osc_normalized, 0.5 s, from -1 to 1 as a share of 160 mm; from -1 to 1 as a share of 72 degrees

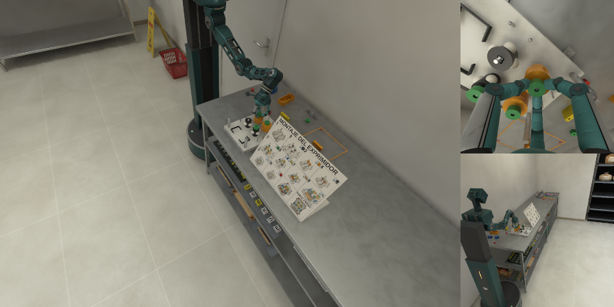R 641 -27 98, 1 0 -100, -10 99 0, 24, tips 0 -22 152, 18 10 151, -16 9 151. Base. Camera 1376 -754 1005, -50 36 -79, 54 84 3

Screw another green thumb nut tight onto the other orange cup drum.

[-0.003, 0.002, 0.001, -0.003, 0.003, -0.128, 0.89, 0.000, 0.000, 0.000, 0.000, 0.000, 0.000, -0.010, 0.001, 0.005, 0.000, 0.000, 0.000]
